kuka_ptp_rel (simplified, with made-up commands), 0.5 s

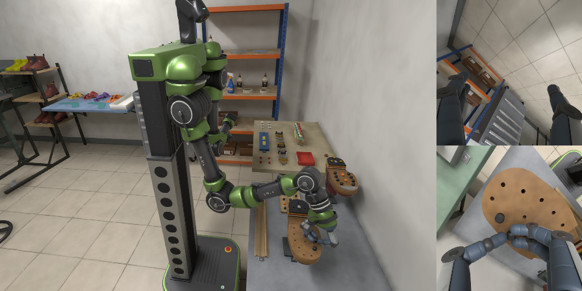R joints 14 10 114 -18 -88 -156, 530 -366 1016, -1 0 -100, -73 68 0, 5, tips 0 -12 129, 12 10 130, -12 10 131. L joints 79 -14 117 -28 -108 -33, 83 564 885, -2 48 -88, -70 -63 -33, 126, tips 0 75 145, 12 -74 147, -12 -74 147. Torso joints 698. Base. Camera 306 -954 1703, -16 86 -48, 99 16 -3

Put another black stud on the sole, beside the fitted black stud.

R: PTP_REL {A1 0.00, A2 -0.22, A3 -0.36, A4 0.00, A5 0.55, A6 0.18}
R: GRIP(0.9)
